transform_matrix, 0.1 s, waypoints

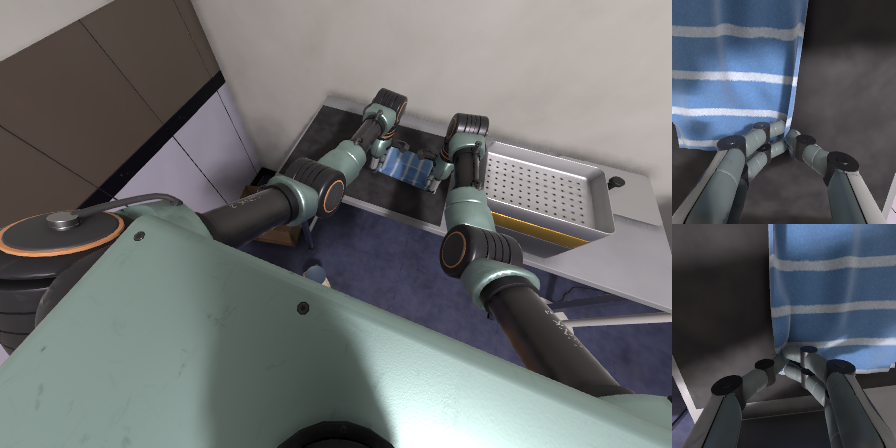R 644 -100 820, 4 0 -100, 100 -6 4, 0, tips 0 -7 146, 12 7 146, -12 7 146. L 659 94 822, 5 0 -100, -100 6 -5, 0, tips 0 10 147, 12 -6 148, -12 -4 147. Base. Camera 110 24 1428, 42 17 -89, 37 -93 0
right matrix: 0.059 0.998 0.039 0.644 0.998 -0.059 -0.003 -0.100 -0.001 0.039 -0.999 0.820; gripper: 0.000; thumb: 0.000 -0.007 0.146; index: 0.012 0.007 0.146; middle: -0.012 0.007 0.146
left matrix: -0.061 -0.997 0.054 0.659 -0.998 0.061 -0.002 0.094 -0.002 -0.054 -0.999 0.822; gripper: 0.000; thumb: 0.000 0.010 0.147; index: 0.012 -0.006 0.148; middle: -0.012 -0.004 0.147
base: 0.000 0.000 0.000

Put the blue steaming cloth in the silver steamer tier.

right matrix: 0.058 0.998 0.029 0.662 0.998 -0.058 -0.001 -0.100 0.001 0.029 -1.000 0.845; thumb: 0.000 0.022 0.127; index: 0.012 -0.015 0.135; middle: -0.012 -0.015 0.135
left matrix: -0.060 -0.997 0.045 0.671 -0.998 0.060 -0.001 0.093 -0.002 -0.045 -0.999 0.844; thumb: 0.000 -0.021 0.128; index: 0.012 0.020 0.134; middle: -0.012 0.019 0.134
